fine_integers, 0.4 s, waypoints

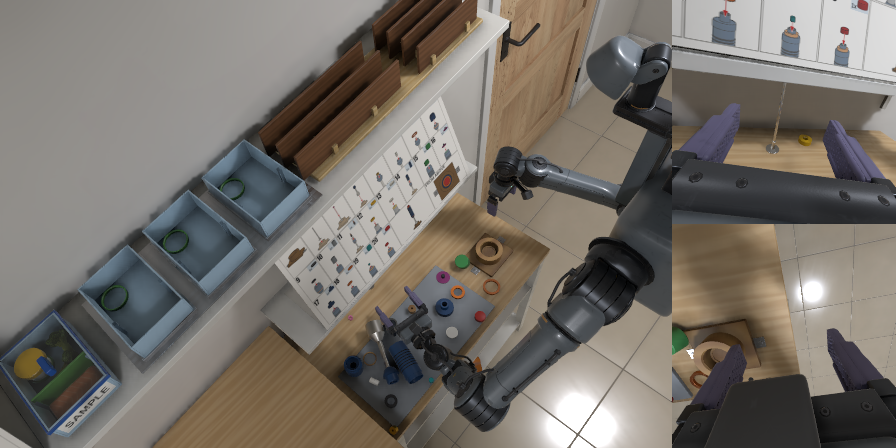R 450 -107 123, 0 0 -100, 0 -100 0, 94. L 485 384 160, 97 -24 0, -24 -97 0, 94. Base. Camera -17 803 1694, 45 -28 -85, -72 -67 -16
45007,-10676,12292,-31405,-2,0,9400,48529,38359,15999,20898,-2532,20995,9400,0,0,0

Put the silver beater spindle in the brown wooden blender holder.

45018,-10813,12300,-31413,-4,-8,9400,55188,35535,13954,21920,-565,21919,3282,8,30,-1
